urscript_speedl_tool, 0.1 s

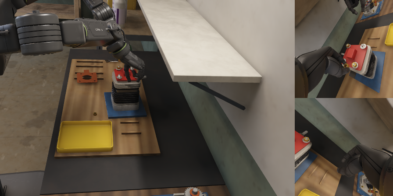R -1 502 902, 0 100 0, 99 0 12, 10, tips 13 23 105, 13 55 105, 5 36 63, -8 34 56, -18 33 50. L -69 529 1123, 0 100 0, -91 0 41, 3, tips 13 -29 104, 13 -51 105, 5 -38 52, -8 -35 47, -18 -34 43. Base. Camera 751, 5 54 84, 100 -10 0

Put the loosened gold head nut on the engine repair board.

speedl(in_tool([0.176, 0.027, 0.033, 0.01, 0.00, 0.56]), a=5) # right
rq_move(223) # right
set_thumb([0.000, 0.000, 0.000]) # right
set_index([0.000, 0.000, 0.000]) # right
set_middle([0.000, 0.000, 0.000]) # right
set_ring([0.000, 0.000, 0.000]) # right
set_little([0.000, 0.000, 0.000]) # right
speedl(in_tool([0.025, 0.133, -0.022, 0.01, -0.02, -0.66]), a=5) # left
rq_move(255) # left
set_thumb([0.000, 0.000, 0.000]) # left
set_index([0.000, 0.000, 0.000]) # left
set_middle([0.000, 0.000, 0.000]) # left
set_ring([0.000, 0.000, 0.000]) # left
set_little([0.000, 0.000, 0.000]) # left
set_base([0.000, 0.000, 0.00])
